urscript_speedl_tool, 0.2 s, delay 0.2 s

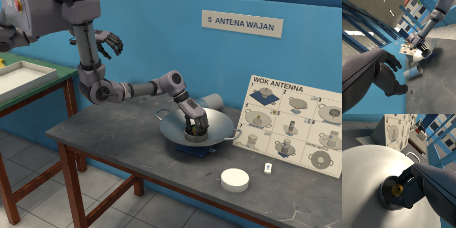R 86 778 1273, -2 100 0, 88 1 -48, 36, tips 15 21 124, 23 73 126, 5 72 125, -13 72 121, -33 72 110. L -279 573 1609, 54 84 -5, -73 50 46, 49, tips 15 -15 124, 23 -79 125, 5 -79 125, -14 -79 122, -35 -80 109. Base. Camera 1642, -1 49 87, 100 2 0

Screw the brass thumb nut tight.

speedl(in_tool([0.000, 0.000, 0.000, -0.01, -0.02, -2.03]), a=5) # right
rq_move(161) # right
set_thumb([0.000, 0.000, 0.000]) # right
set_index([0.000, 0.000, 0.000]) # right
set_middle([0.000, 0.000, 0.000]) # right
set_ring([0.000, 0.000, 0.000]) # right
set_little([0.000, 0.000, 0.000]) # right
speedl(in_tool([0.000, 0.000, 0.000, 0.00, 0.00, 0.00]), a=5) # left
rq_move(122) # left
set_thumb([0.000, 0.000, 0.000]) # left
set_index([0.000, 0.000, 0.000]) # left
set_middle([0.000, 0.000, 0.000]) # left
set_ring([0.000, 0.000, 0.000]) # left
set_little([0.000, 0.000, 0.000]) # left
set_base([0.000, 0.000, 0.00])
